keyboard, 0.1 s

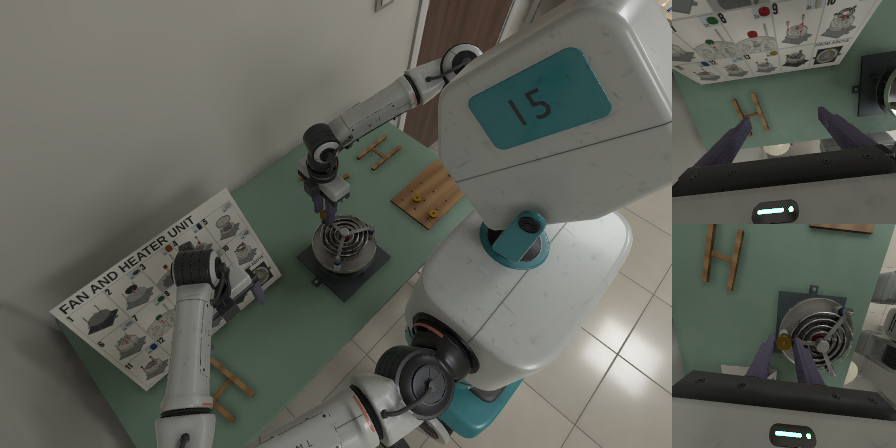R -31 835 540, 0 100 0, 67 0 -74, 34. L -217 810 253, 0 100 0, 70 0 71, 124. Camera 1809, 0 85 52, 100 0 0

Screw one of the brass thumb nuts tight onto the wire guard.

R> f1 q6
